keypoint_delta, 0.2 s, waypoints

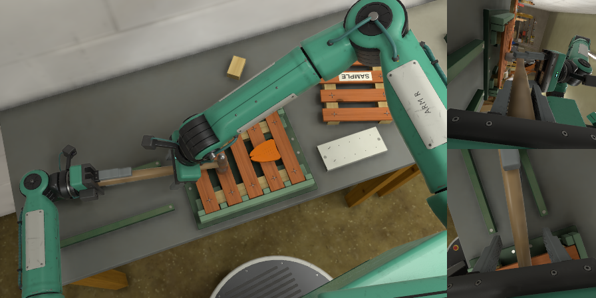R -118 975 297, -37 93 -6, -17 0 99, 64. L -221 966 286, 99 -2 15, -2 -100 1, 32. Base. Camera 1060, 0 94 34, 100 0 0

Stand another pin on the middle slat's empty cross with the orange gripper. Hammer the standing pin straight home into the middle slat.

R501500500499500495498500504 L501500500500531500499468500
